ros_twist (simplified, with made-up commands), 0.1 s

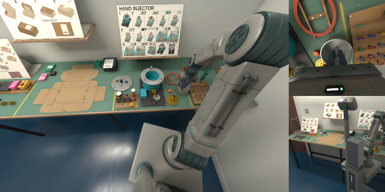R 503 -1 59, 0 0 -100, 14 -99 0, 13. Base. Camera -10 168 635, 51 14 -85, 26 -97 0

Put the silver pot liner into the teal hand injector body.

twist: {linear: {x: 0.000, y: 0.000, z: 0.070}, angular: {x: 0.00, y: 0.00, z: 0.00}}
gripper: {position: 0.007}
cmd_vel: {linear: {x: 0.000, y: 0.000}, angular: {z: 0.00}}
